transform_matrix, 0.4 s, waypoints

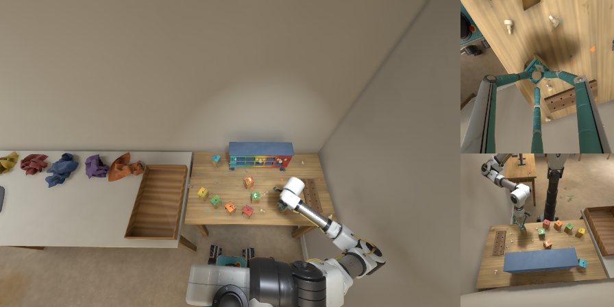R 430 -317 923, 6 -12 -99, 65 -75 13, 36, tips 0 -24 200, 21 12 200, -22 13 200. Base. Camera 44 -5 2040, 54 5 -84, 8 -100 -1
matrix: 0.755 0.653 0.058 0.430 0.655 -0.747 -0.116 -0.317 -0.033 0.125 -0.992 0.923; gripper: 0.036; thumb: 0.000 -0.024 0.200; index: 0.021 0.012 0.200; middle: -0.022 0.013 0.200
base: 0.000 0.000 0.000

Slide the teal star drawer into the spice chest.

matrix: 0.753 0.655 0.061 0.430 0.657 -0.744 -0.122 -0.319 -0.035 0.132 -0.991 0.911; gripper: 0.035; thumb: 0.000 -0.024 0.199; middle: -0.021 0.012 0.200
